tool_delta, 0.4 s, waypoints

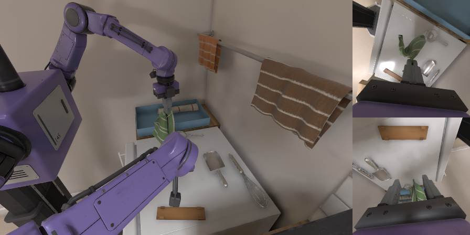R -15 442 340, -4 88 48, -99 3 -16, 58. L -46 367 595, 0 100 0, 88 0 47, 3. Base. Camera 644, -1 57 82, 100 2 0

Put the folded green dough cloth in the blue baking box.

R472491488498477504503 L511527449500500461497 B500500500
